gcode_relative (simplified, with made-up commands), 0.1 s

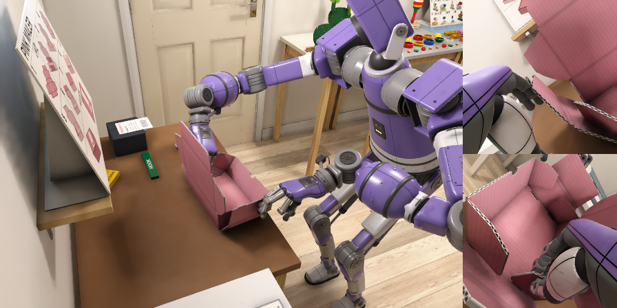R 608 -127 847, 33 3 -95, -8 100 1, 0, tips 14 41 124, 23 53 125, 5 53 124, -10 43 56. L 508 153 876, 53 0 -85, -85 1 -53, 73, tips 15 -3 124, 24 -91 125, 6 -91 125, -10 -41 66. Base. Camera 892 691 1538, -35 -73 -59, -91 41 2

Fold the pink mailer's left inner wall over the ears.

T1 G91 G1 X0.0 Y0.0 Z0.0 A0.0 B0.0 C0.0 S0.3
T2 G91 G1 X-5.2 Y-9.6 Z2.4 A0.0 B-3.5 C1.1 S73.3
